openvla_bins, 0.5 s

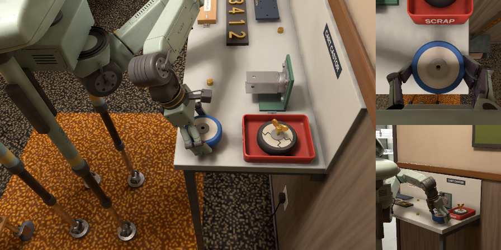R 41 21 808, 49 55 68, -8 80 -60, 99. Camera 1549, -8 -60 -79

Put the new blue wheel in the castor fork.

132 106 119 128 128 128 169
